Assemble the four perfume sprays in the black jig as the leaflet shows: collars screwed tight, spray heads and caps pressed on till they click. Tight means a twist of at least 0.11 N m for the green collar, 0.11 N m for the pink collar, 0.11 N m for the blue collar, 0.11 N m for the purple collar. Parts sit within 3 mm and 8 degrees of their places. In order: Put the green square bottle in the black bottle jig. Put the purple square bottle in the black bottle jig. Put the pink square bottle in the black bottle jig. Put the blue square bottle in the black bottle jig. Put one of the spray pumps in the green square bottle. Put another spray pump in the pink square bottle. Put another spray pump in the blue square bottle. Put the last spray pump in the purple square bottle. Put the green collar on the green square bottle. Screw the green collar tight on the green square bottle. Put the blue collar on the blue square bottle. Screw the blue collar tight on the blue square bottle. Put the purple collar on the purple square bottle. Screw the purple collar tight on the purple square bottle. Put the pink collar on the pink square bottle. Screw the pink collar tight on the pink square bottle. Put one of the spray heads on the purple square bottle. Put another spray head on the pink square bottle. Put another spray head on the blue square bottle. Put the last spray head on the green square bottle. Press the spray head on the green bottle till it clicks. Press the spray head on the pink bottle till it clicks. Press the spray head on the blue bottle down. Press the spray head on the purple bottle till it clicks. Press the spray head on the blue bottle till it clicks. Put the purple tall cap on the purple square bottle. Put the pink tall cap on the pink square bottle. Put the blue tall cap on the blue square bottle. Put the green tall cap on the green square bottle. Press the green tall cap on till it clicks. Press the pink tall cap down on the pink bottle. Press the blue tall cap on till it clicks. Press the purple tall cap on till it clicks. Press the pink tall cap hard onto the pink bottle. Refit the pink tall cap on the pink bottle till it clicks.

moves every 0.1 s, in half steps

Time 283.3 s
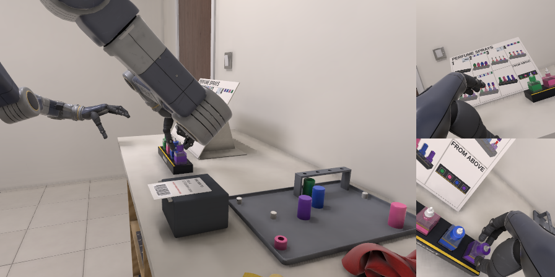C514 R477561457500600500590500543024t515527624i524566625m506566625r490543556l478542551e495526384 L408559523573566484433566467096t515512623i521394624m504394625r487393622l472396602e360530452

R499498497500400500500
R500498496500390500500i500501500m500501500r500499501l500499501e566450408
R500498496502388501500t500499500m500502500r500499502l501498503
R500498496502392501500i500501500r500498506l501498505e561416435
R498498495501398503500i500501500r500499504l500499504
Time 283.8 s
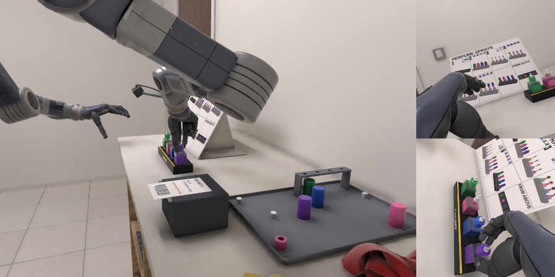C514 R477561456501600499512501599026t515526624i524567625m506568625r490541560l479539555e511511363 L408559523573566484433566468096t515512623i521394624m504394625r487393622l472396602e360530452

R501498498501412503500
R502496501502426501500m500501501r500498503l500500502
R502496501502432501500r500498503
R502496501502432501500r500499503
R502498501502432501500l500500502
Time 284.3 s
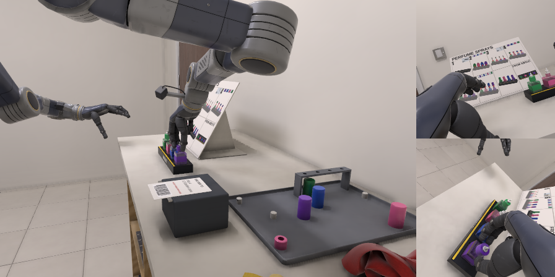C514 R477561456501600500446501584027t515526624i524568625m506569626r491539564l478539558e519492364 L408559523573566484433566468096t515512623i521394624m504394625r487393622l472396602e360530452

R502498501502430501500r500501501e488534527
R500498500499422502500r500501501e480548542
R498498499500408500500r500501501l501500501
R498500499500398500500
R499500502500392500500e478484610
